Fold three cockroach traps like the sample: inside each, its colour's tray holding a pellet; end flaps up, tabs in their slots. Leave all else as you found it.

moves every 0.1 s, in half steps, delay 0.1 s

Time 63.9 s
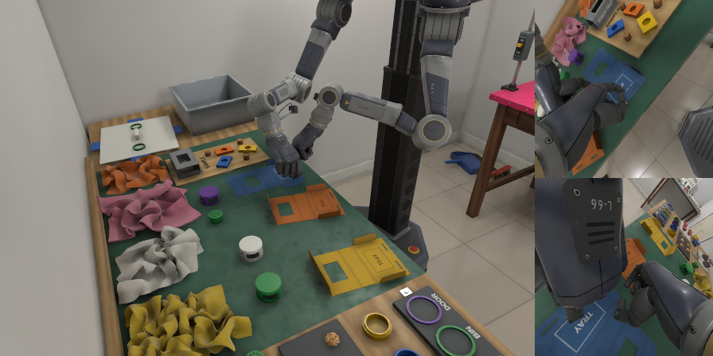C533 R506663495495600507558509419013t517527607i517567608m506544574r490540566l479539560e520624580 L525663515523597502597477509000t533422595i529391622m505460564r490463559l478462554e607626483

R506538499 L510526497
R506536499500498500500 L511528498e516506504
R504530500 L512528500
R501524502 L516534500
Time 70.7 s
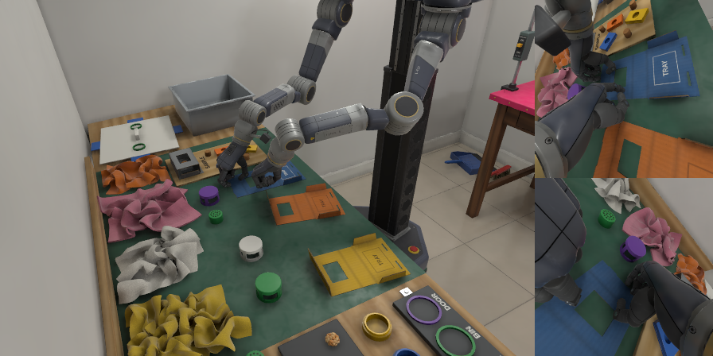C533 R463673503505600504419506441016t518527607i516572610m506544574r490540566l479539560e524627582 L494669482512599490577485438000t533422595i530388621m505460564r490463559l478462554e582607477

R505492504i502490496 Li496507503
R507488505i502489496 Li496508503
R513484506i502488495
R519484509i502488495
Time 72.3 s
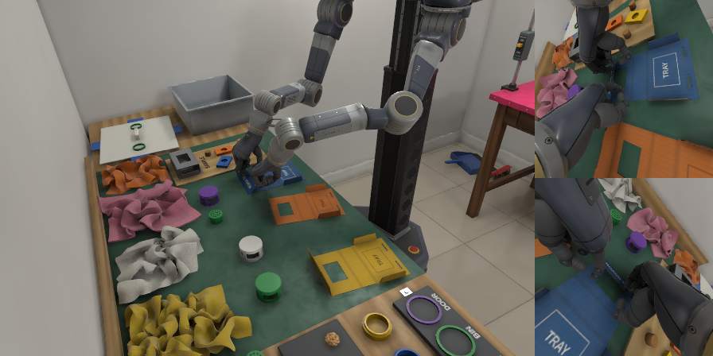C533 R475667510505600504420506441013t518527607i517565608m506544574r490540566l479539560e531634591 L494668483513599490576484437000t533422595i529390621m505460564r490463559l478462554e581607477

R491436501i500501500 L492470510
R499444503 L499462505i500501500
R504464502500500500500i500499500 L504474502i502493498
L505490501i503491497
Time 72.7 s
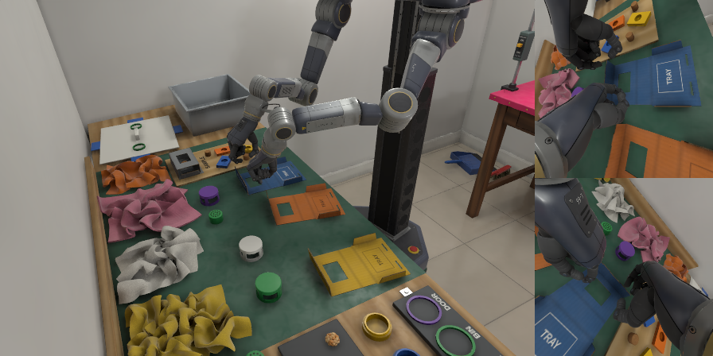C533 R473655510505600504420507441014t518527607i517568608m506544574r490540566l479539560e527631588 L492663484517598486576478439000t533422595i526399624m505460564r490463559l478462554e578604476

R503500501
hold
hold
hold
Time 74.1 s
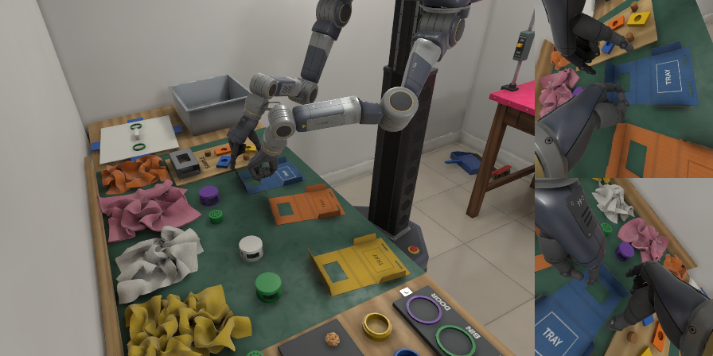C533 R473655510506600504420507441069t516489623i515604624m506544574r490540566l479539560e527631587 L492662484517597486576477439000t533422595i529390621m505460564r490463559l478462554e578604476

hold
hold
hold
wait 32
R480498521500516500500t500510502i500489502 L513474502499502505500e516496484
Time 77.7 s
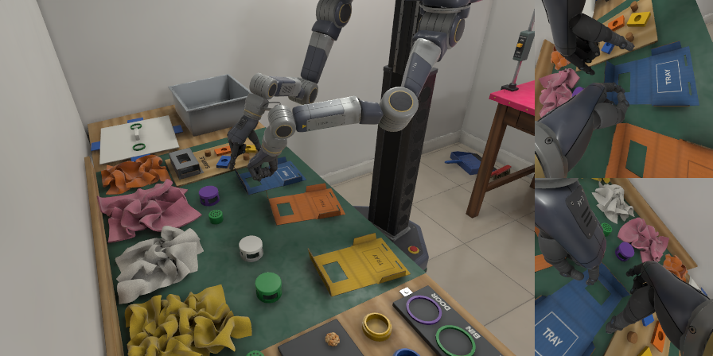C533 R473655510506600504420507441072t515487623i515606624m506544574r490540566l479539560e527631587 L492662484517597486576477439000t533422595i529390621m505460564r490463559l478462554e578604476

R460496542501532502500t500517502i500483502 L527452503496506509500
R450496550499544503500t500515501i500484501 L552462502496510514500
R450498553500554504500t500510500i500488500 L575484502496512516500
R448500554500558504500t500509500i500489500 L587496502496514516500
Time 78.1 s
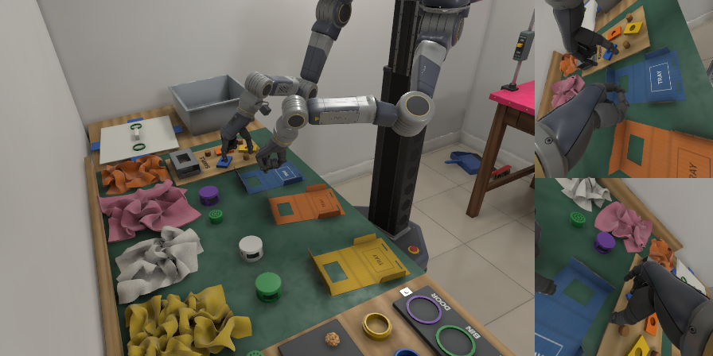C533 R464654519506600502407506464048t515503625i515589625m506544574r490540566l479539560e526631588 L500655484508598483574482435000t533422595i529390621m505460564r490463559l478462554e587605471

R449498551500558504500t500512500i500488500 L588500504496514516500e600542497
R447498552502558503500t500511500i500488500 L585500503496514516500e601540506
R448498554502558503500t500509500i500495500 L583500503496514516500e597538519
R448498554500558504500t500508500i500495500 L576500504496512514500e587534526
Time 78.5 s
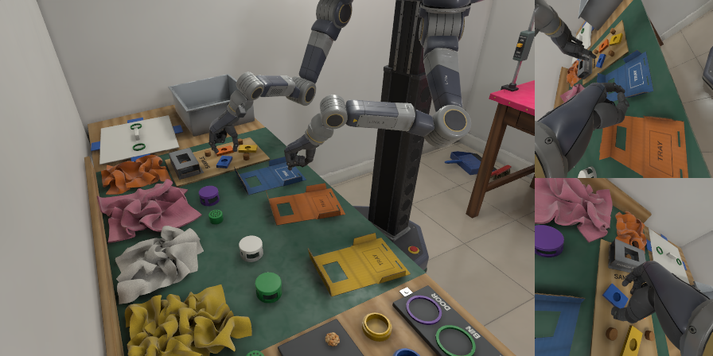C533 R453654530504600501400504508029t515515625i515575626m506544574r490540566l479539560e524629586 L518655484493597479569490428000t533422595i529390621m505460564r490463559l478462554e610615470

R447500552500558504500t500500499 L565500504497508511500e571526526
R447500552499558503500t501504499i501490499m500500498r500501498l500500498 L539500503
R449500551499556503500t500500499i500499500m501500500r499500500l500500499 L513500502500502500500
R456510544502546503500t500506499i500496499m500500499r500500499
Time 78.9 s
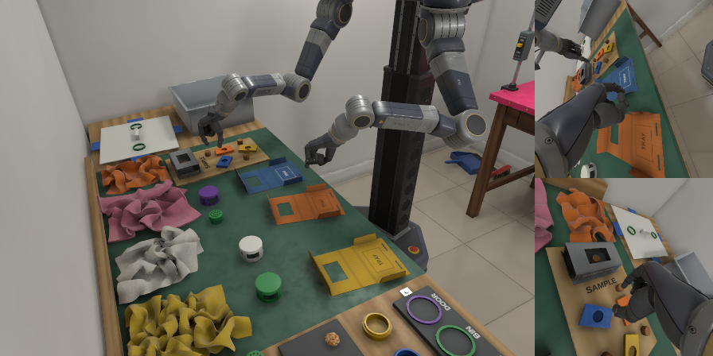C533 R441654541502600499414502550022t515520624i516569625m506543573r490540565l479539559e519624582 L529655484485596478566493425000t533422595i529390621m505460564r490463559l478462554e626621476

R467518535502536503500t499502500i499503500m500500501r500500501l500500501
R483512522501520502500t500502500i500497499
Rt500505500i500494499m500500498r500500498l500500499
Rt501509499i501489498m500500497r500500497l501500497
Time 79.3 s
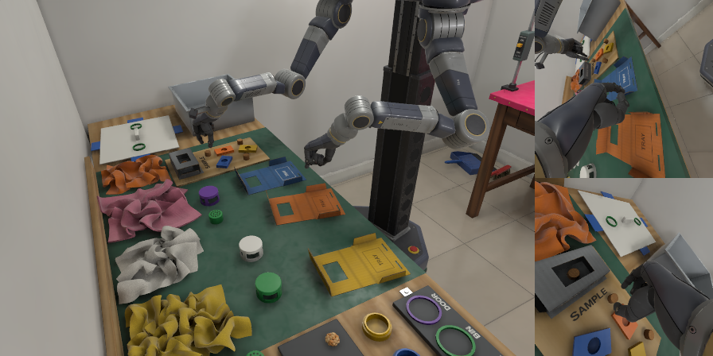C533 R434657547500600500427500568018t515523624i515568625m506543574r490540566l479539559e514619580 L529655484485596478566493425000t533422595i529390621m505460564r490463559l478462554e626621475

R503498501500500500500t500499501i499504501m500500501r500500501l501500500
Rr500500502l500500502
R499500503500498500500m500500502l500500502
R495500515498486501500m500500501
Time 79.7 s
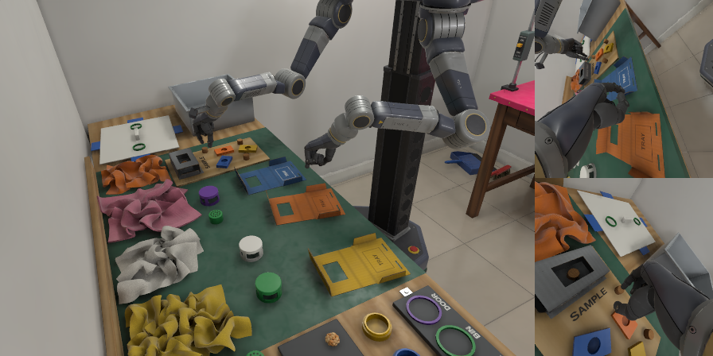C533 R435657547500600500427500568018t515524625i515569625m506543574r490540566l479539559e514619580 L529655484485596478566493425000t533422595i529390621m505460564r490463559l478462554e626621475

R490498527498472501500 L501498502
R487498533500466500500
R486498531500468500500
R492500518500480500500
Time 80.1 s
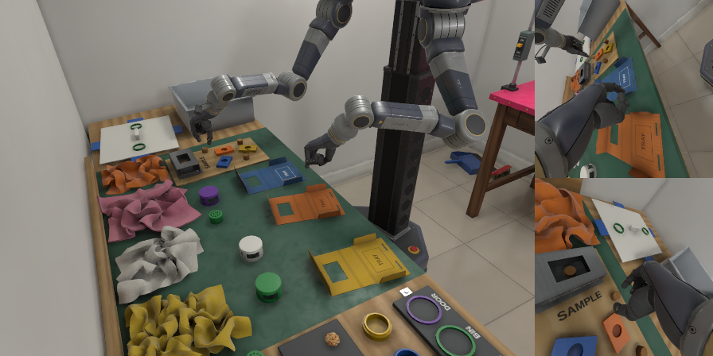C533 R432657553500600500415500552020t515523625i515571625m506543575r490540566l479539559e515624585 L529655484485596478566493425000t533422595i529390621m505460564r490463559l478462554e626621475

hold
hold
R501498502
R501500502t500501500i500499500
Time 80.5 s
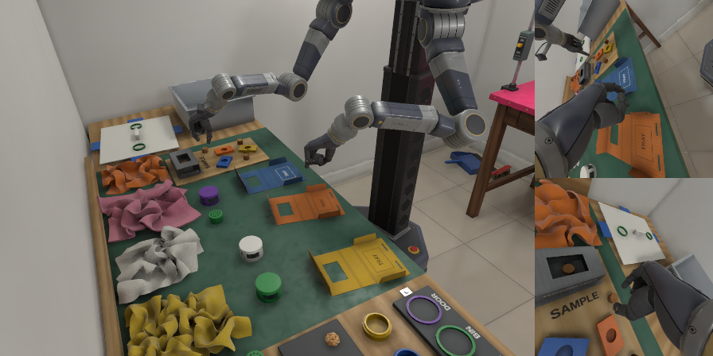C533 R431657554500600500412500547020t515523625i515571625m506543575r490540566l479539559e516625588 L529655484485596478566493425000t533422595i529390621m505460564r490463559l478462554e626621475

R502518503
R502536503t500503500
R502538503t500502500i500498500
R501530502t500505500i500495500
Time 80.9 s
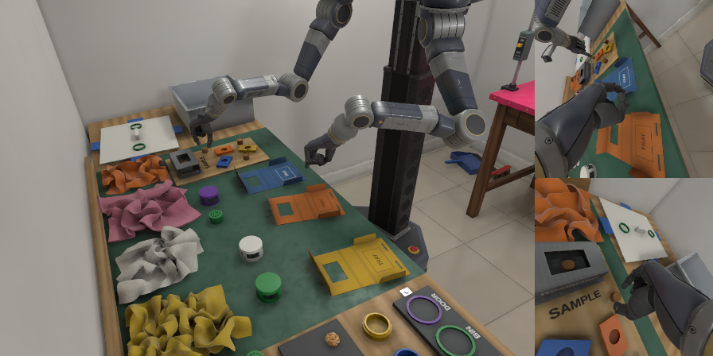C533 R431662554500600500412500547017t515524625i515570625m506543575r490540566l479539559e517626589 L529655484485596478566493425000t533422595i529390621m505460564r490463559l478462554e626621475

R501518502t500506500i500495500
R501506502t500506500i500494500
Rt500505500i500494500
R503500501t500505500i501494500
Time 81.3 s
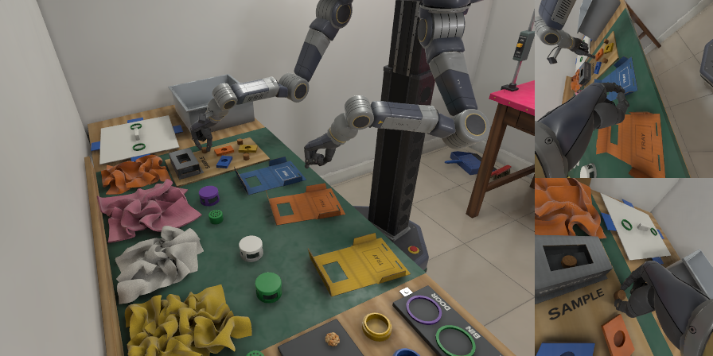C533 R431666554500600500412500547009t515530625i515565626m506543575r490540566l479539559e518627589 L529655484485596478566493425000t533422595i529390621m505460564r490463559l478462554e626621475

Rt500504499i501496499m500500499
R503498501t501509497i502492497m500500497r500500498l500500498
R503484501t501514495i502487495r500500497
R505466497m500500497l501500497
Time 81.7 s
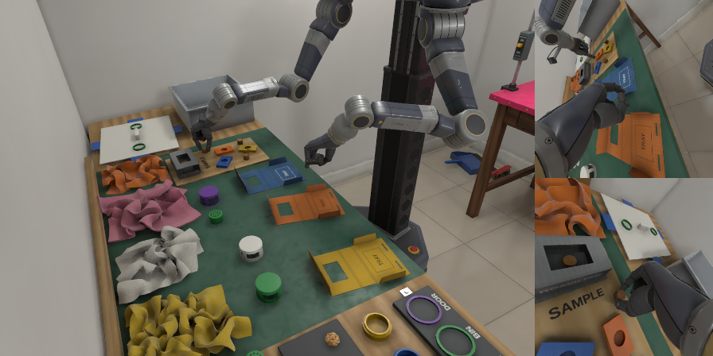C533 R431666554500600500412500547007t515531625i516564626m506543573r490540565l479539559e518627589 L529655484485596478566493425000t533422595i529390621m505460564r490463559l478462554e626621475

R520460479500494500500t501514496i501487496m500500497r500500497
R538466462500488500500m500500497r500500497l501501497
R548478451500484500500m500500497
R552488446500480500500m500500497r500500497l500500498
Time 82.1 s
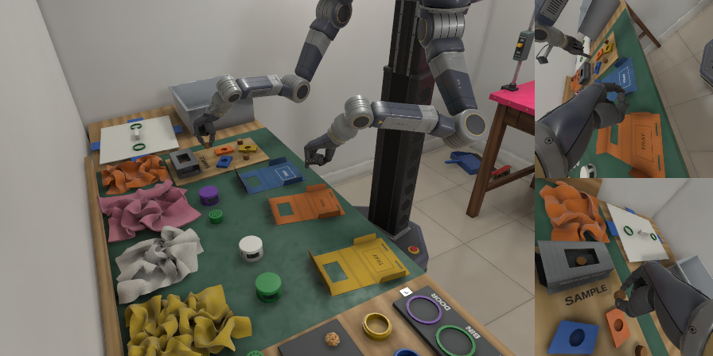C533 R437658548500600500409500542007t515532624i515563625m507544569r490540561l479540555e519627587 L529655484485596478566493425000t533422595i529390621m505460564r490463559l478462554e626621475

R551494445500480500500m500500497l500500498
R550496447500480500500m500500497r500501497l500500498
R544498453500482500500
R534498464499486498500m500500497l500501498
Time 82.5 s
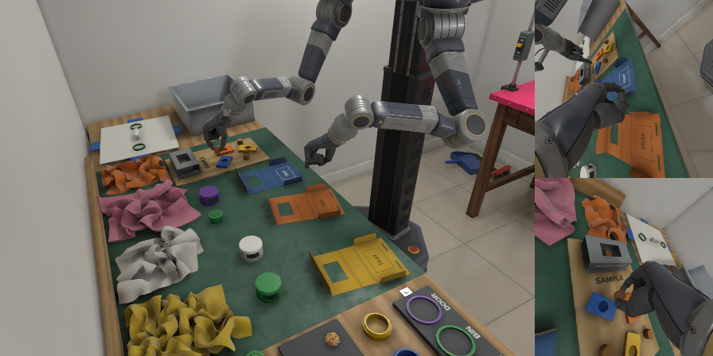C533 R447657536500600500404500528007t515532624i515563625m507544566r491541558l479540553e523629586 L529655484485596478566493425000t533422595i529390621m505460564r490463559l478462554e626621475

R519498482m500501498r499501498
R507498496
hold
Rt502513496m500501499r500502499l500501500
hold
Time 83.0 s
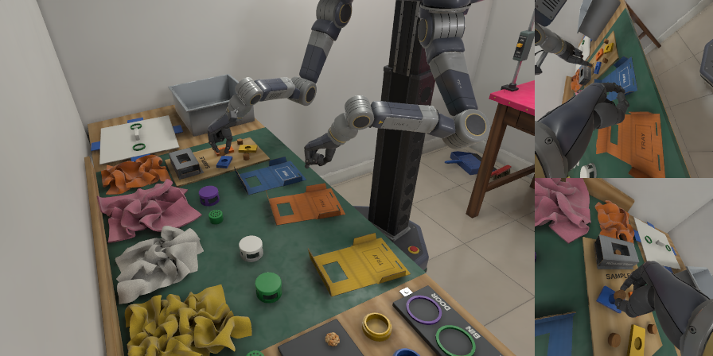C533 R451657532500600500403500523007t515532624i515563625m507545563r490542556l478541551e524629585 L529655484485596478566493425000t533422595i529390621m505460564r490463559l478462554e626621475

hold
hold
R499498503
hold
hold
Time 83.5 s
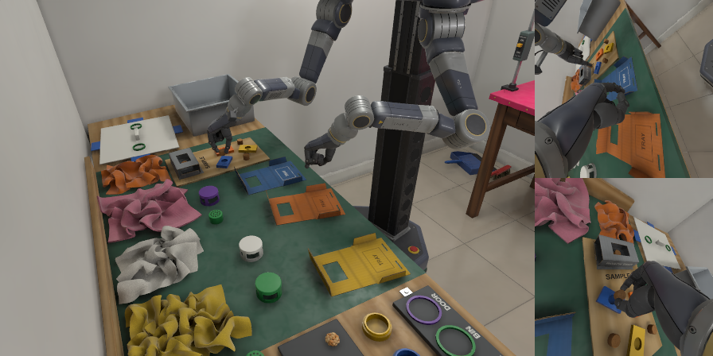C533 R451657532501600500403500523008t515532624i515563625m507545562r490543556l478542551e524629585 L529655484485596478566493425000t533422595i529390621m505460564r490463559l478462554e626621475

hold
R504518502498498501500
R506536503
R506534503
R504518502501500502500
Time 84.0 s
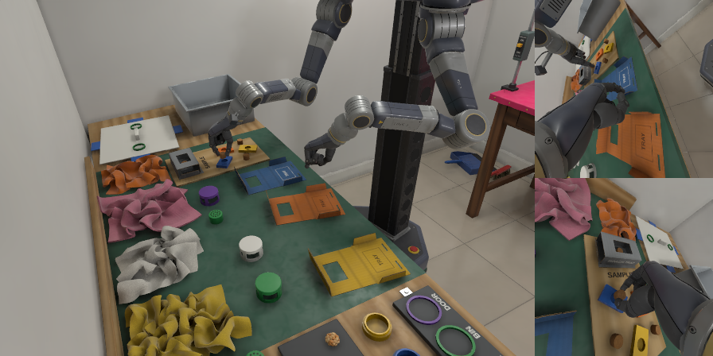C533 R451661532500600500403500523008t515532624i515563625m507545562r490543556l478542551e526630586 L529655484485596478566493425000t533422595i529390621m505460564r490463559l478462554e626621475

R502512503
R501510502t501510497i502490497
R501506502t500503499i500497499
Rt500499500i500501500
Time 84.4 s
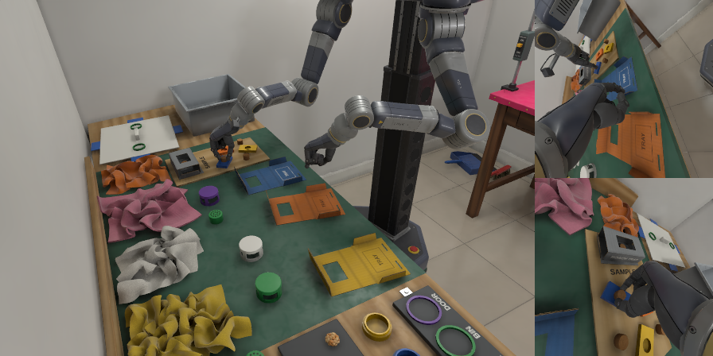C533 R451665532500600500403500523008t515532624i515563625m507545562r490543556l478542551e527631587 L529655484485596478566493425000t533422595i529390621m505460564r490463559l478462554e626621475

R501500502t500498500i500502500
Rt500497500i500503500
Rt500496500i500504500
Rt500488500i500514500m500499505r500498504l501498502
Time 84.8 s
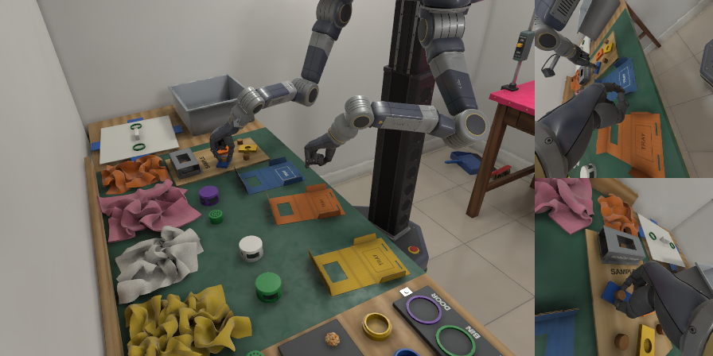C533 R451665532500600500403500523011t515529624i515565625m507545562r490543556l478542551e527631587 L529655484485596478566493425000t533422595i529390621m505460564r490463559l478462554e626621475

Rt500487500i500518500m500498507l501497503
Ri500511500m500499508r500498507l500498505
Ri500502500m499500506r500500504l500499504
Rt500498500m499500505r500500503
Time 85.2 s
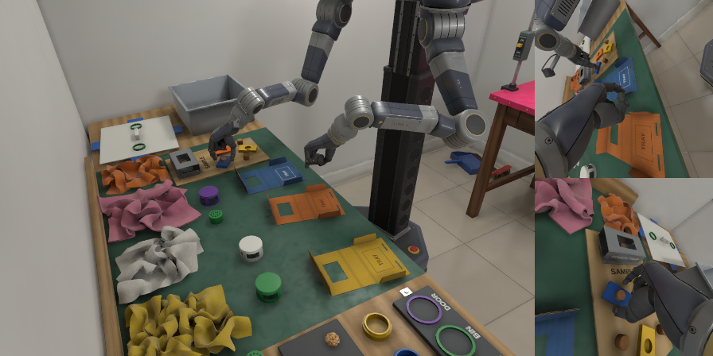C533 R451665532500600500403500523031t515517624i515581625m507544569r490541560l479539554e527631587 L529655484485596478566493425000t533422595i529390621m505460564r490463559l478462554e626621475

Rr500500502l501500502
Rm500500502r500500502
Rr500500502l500500502
Rr500500502l500500502
hold
